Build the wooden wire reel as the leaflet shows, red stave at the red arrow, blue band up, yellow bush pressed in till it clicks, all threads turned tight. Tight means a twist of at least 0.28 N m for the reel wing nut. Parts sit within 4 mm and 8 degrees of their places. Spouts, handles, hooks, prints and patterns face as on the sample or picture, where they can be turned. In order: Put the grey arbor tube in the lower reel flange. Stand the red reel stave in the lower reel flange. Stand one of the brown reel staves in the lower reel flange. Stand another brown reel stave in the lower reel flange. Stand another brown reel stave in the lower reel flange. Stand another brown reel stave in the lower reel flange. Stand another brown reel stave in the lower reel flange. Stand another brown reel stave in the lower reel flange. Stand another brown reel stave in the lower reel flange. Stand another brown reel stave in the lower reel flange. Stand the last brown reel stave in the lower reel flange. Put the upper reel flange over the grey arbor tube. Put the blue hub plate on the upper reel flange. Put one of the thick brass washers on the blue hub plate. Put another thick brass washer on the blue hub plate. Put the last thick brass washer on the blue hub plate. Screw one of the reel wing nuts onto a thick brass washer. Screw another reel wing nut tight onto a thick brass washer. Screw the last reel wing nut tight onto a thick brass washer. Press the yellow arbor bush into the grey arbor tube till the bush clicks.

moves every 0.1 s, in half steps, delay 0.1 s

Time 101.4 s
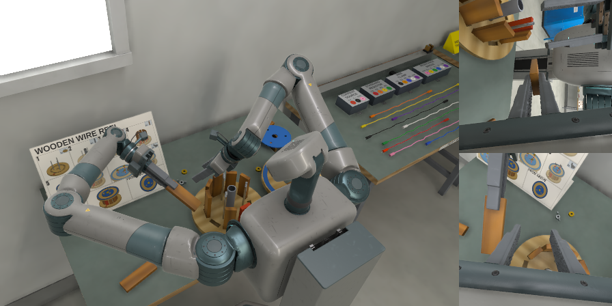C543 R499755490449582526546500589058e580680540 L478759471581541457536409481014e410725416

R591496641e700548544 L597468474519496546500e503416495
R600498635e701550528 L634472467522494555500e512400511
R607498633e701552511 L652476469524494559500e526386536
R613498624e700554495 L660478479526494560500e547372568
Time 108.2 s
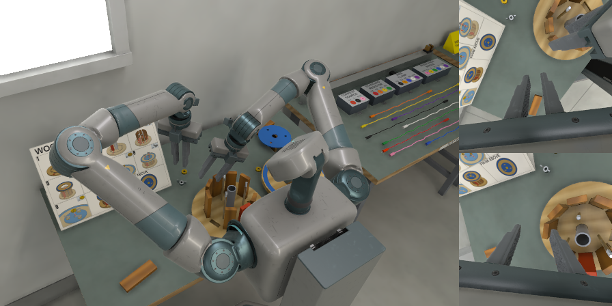C543 R504763486460591497590540518058e594688547 L479735479501600500594499467022e428664414

R395540364456546493500 L414460493
R397542365457546491500e350552452 L446474496500500503500
R399546367457546491500
R399548367458546490500 L492492501
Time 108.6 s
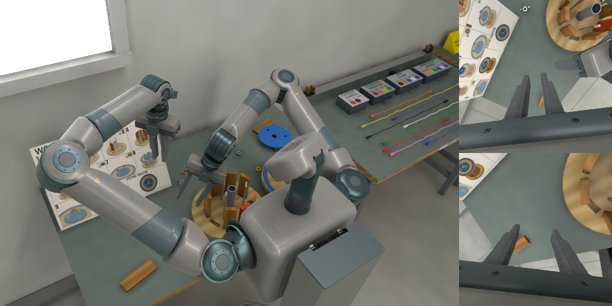C543 R487770464462591485592536485062e568694540 L465729478501600500594499467022e423667404

R397550368458546490500
R399552369458546487500
R398556371458546487500e392592428
R400564375459544485500e403594426
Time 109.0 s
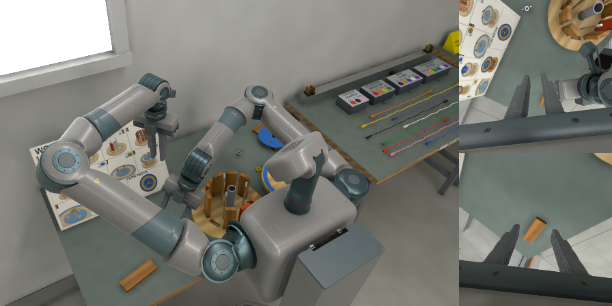C543 R470778443464590474587522455062e546706530 L464729478500600500594500467022e423667404

R407576382462542488500
R421592400468536490500
R443604428476526493500
R466602458485516497500
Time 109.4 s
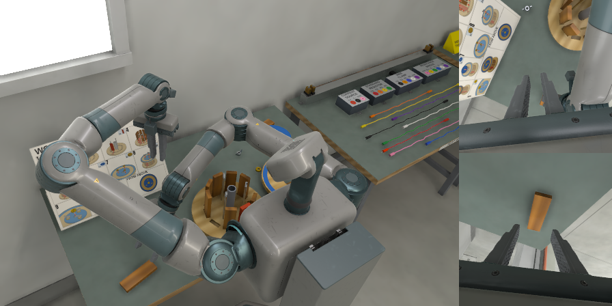C543 R456791424464586464575504434062e531721517 L464729478500600500595500467022e423666404

R486584482
R495558497
R500530500
hold
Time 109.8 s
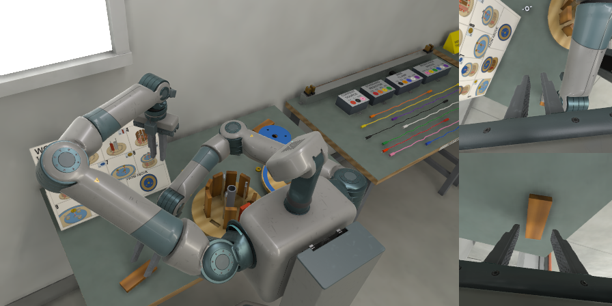C543 R452804420464585462572500431062e528733512 L464729478500600500595500467022e423666404

hold
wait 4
R504498501 L506498499
R506498502 L507498500
hold
